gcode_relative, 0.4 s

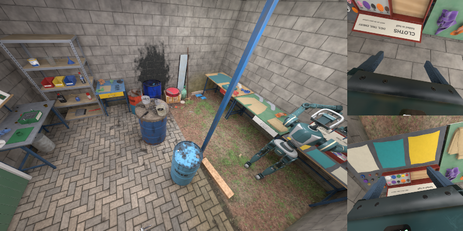R 382 -189 458, 18 1 -98, -1 100 1, 110. L 606 14 563, 66 -10 -74, 15 99 0, 110. Base. Camera -2033 -103 1540, 34 64 -69, 91 -41 7

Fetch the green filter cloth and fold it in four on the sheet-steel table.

M100 (base) -12.3 10.0 6.3
